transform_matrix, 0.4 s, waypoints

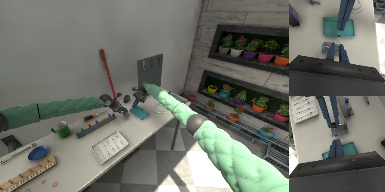R 913 133 97, -38 51 -77, 79 61 1, 1. L 870 190 93, 40 -53 -75, -80 -60 0, 14. Camera 156 9 739, 82 4 -57, 5 -100 0
right matrix: -0.472 0.794 -0.383 0.913 0.610 0.608 0.508 0.133 0.636 0.006 -0.772 0.097; gripper: 0.001
left matrix: 0.450 -0.797 0.403 0.870 -0.595 -0.604 -0.530 0.190 0.665 -0.001 -0.746 0.093; gripper: 0.014

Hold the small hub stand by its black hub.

right matrix: -0.463 0.800 -0.383 0.908 0.613 0.601 0.513 0.140 0.640 0.003 -0.768 0.097; gripper: 0.000
left matrix: 0.449 -0.797 0.404 0.870 -0.595 -0.604 -0.530 0.190 0.666 -0.003 -0.746 0.094; gripper: 0.000
